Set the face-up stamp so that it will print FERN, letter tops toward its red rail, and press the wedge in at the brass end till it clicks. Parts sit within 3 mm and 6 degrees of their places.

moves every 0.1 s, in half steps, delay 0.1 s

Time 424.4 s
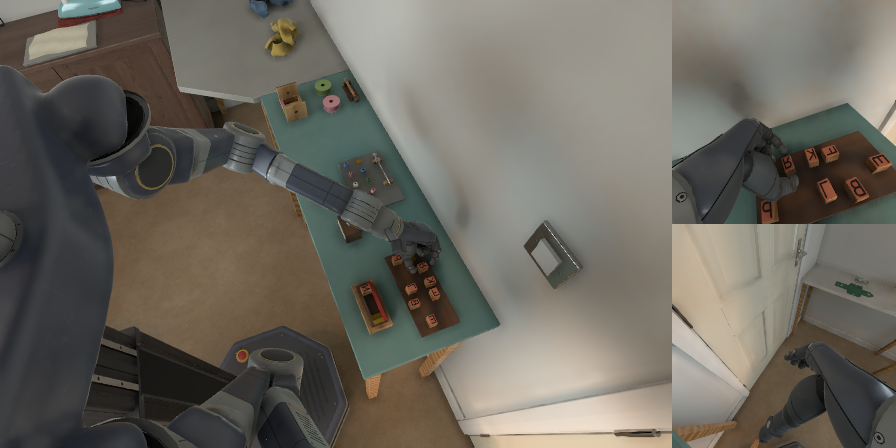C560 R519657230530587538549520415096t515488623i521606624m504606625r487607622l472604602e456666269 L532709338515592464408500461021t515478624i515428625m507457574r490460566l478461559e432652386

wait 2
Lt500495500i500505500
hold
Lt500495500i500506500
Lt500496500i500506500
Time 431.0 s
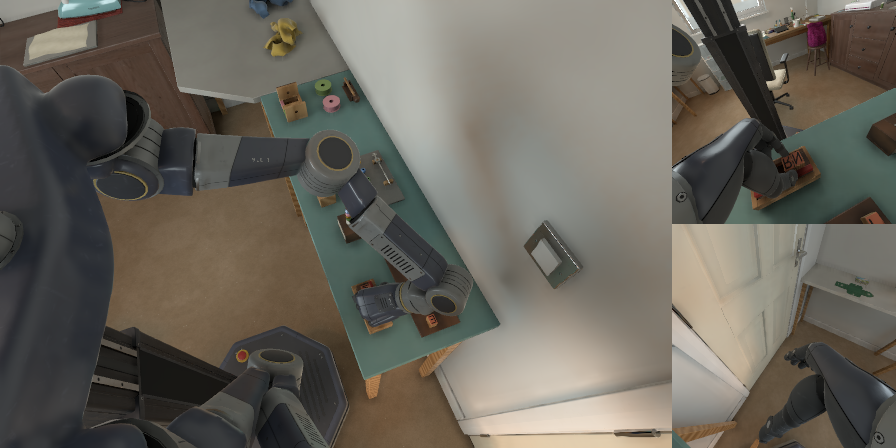C560 R519657229530587538549520415096t515488623i521606624m504606625r487607622l472604602e456666269 L499704319489592537596501527012t516473624i515436626m507455563r490457556l478459551e482625350

L498480500500498498500t500505500m500500504r500501504l500501503
L498466500498492498500i500495500m500500506r500502507l501502506e503478522
L504468501487470494500m500500506
L508480503476448489500i500501500m499500506r500500504l500500503
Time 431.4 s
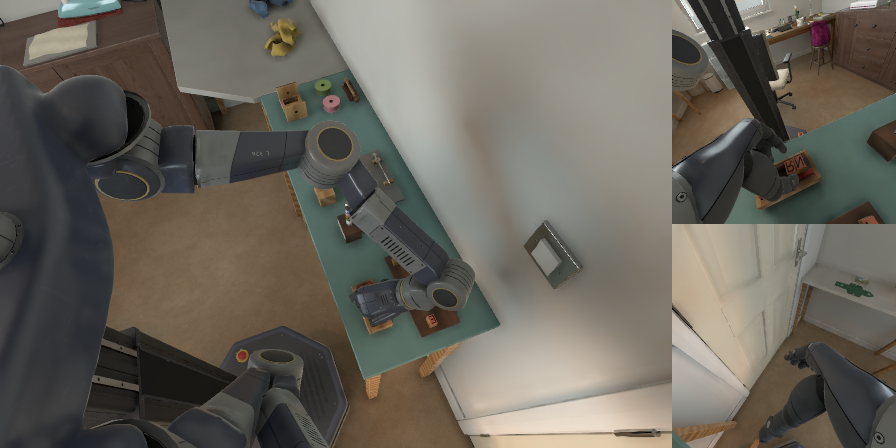C560 R519657229530587538549520415096t515488623i521606624m504606625r487607622l472604602e456666269 L499699318488593534595500532022t516478624i515427626m507456568r490459561l479461555e483623352

L509490505474440485500m499501505r500500502l500500503
L508496503474440483500r500500502l500500502e450514591
L508498501477440479500e441516589
L510500497481438476500r500501502l500500501e430522582
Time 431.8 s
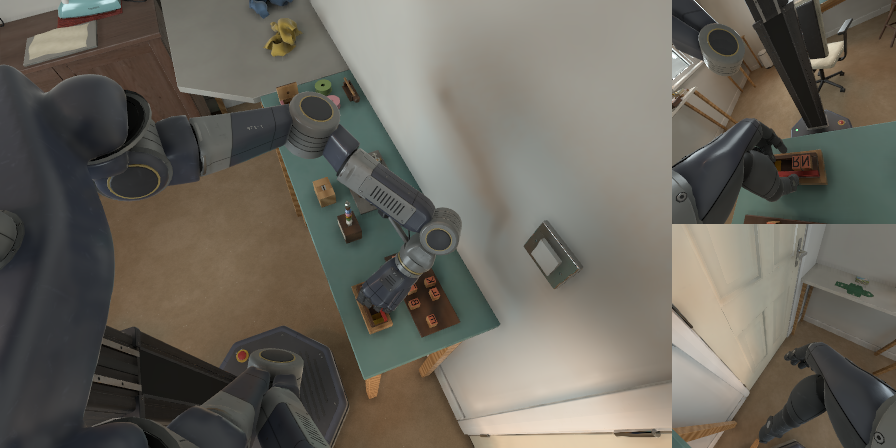C560 R519657230530587538549520415096t515488623i521606624m504606625r487607622l472604602e456666269 L502698318490599510571500571021t516478624i515428626m506457574r490459564l478461559e474624372

L515500494482438474500e427526570
L525500491484440472500e431526556
L542502482488440471500e446524535
L559504476492442471500e468518516
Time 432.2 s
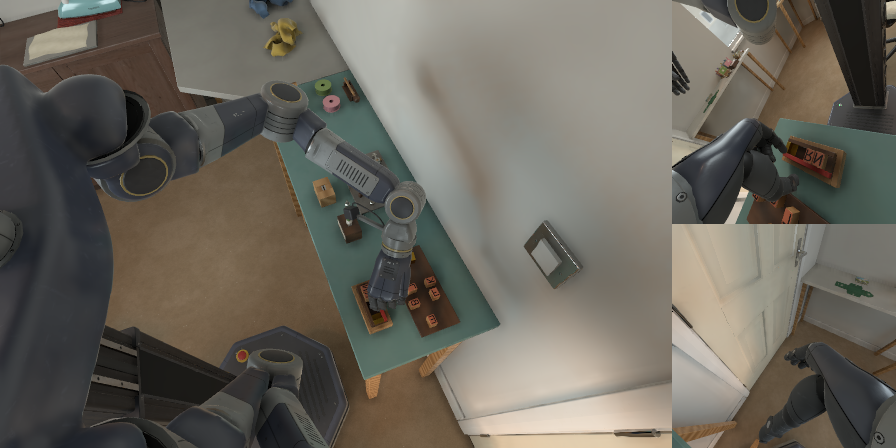C560 R519657230530587538549520415096t515488623i521606624m504606625r487607622l472604602e456666269 L508698316509600498531500595021t516478624i515428626m506457574r490460566l478461559e459629387

L573506470496444470500
L578506467500446472500
L572504466503452473500
L561502470503460477500
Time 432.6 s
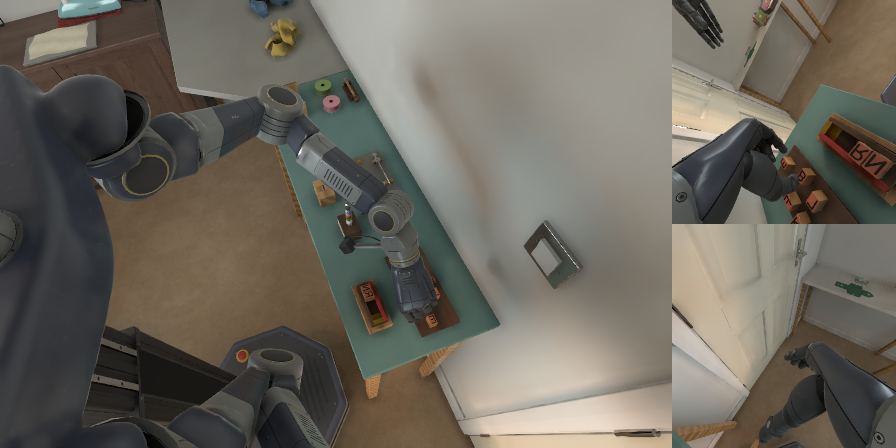C560 R519657230530587538549520415096t515488623i521606624m504606625r487607622l472604602e456666269 L525699310529596504489499599021t516478624i515428626m506457574r490460566l478461559e456632388

L543502478502472484500
L528502486502480488500
L513502492
L504500497
